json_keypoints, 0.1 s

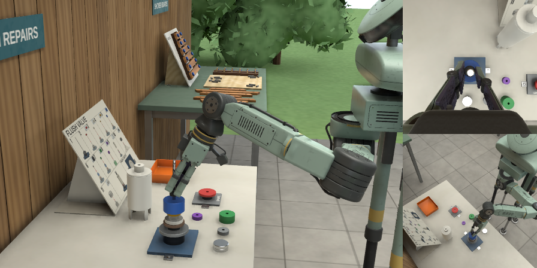R 697 144 173, 45 0 -89, 0 -100 0, 22. Base. Camera 496 1372 691, 11 -95 -29, -99 -12 2
{"arm": {"points": [642.9, 144.5, 280.0, 696.9, 165.1, 172.8, 696.8, 123.1, 172.9]}, "base": [0.0, 0.0, 0.000]}

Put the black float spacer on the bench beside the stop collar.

{"arm": {"points": [642.9, 144.4, 314.5, 696.8, 159.9, 207.3, 696.7, 128.1, 207.3]}, "base": [-0.2, -0.2, 0.000]}
